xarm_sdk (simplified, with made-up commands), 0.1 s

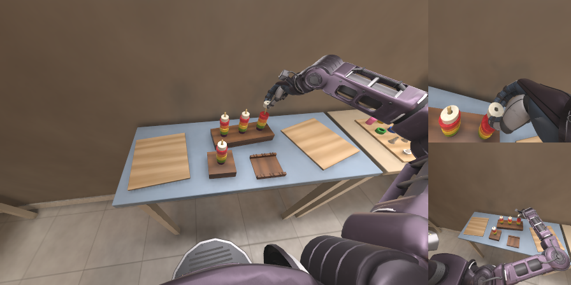R 547 -321 1035, 12 35 -93, 95 -32 0, 23, tips 13 21 104, 20 57 105, 5 57 105, -8 35 50, -18 34 46. Base. Camera 127 -19 1352, 64 -13 -76, -20 -98 0
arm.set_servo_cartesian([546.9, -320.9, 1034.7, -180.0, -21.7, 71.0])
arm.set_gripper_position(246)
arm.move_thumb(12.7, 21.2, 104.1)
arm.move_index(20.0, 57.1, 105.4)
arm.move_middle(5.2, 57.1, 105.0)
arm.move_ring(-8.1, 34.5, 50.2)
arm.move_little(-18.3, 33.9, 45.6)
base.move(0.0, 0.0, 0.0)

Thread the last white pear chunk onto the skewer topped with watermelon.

arm.set_servo_cartesian([546.8, -320.9, 1020.5, -179.9, -21.7, 71.0])
arm.set_gripper_position(89)
arm.move_thumb(13.4, 26.2, 103.1)
arm.move_index(19.4, 55.4, 104.7)
arm.move_middle(5.2, 54.8, 104.4)
arm.move_ring(-8.1, 34.6, 50.1)
arm.move_little(-18.2, 33.9, 45.5)
base.move(-0.1, 0.0, 0.0)
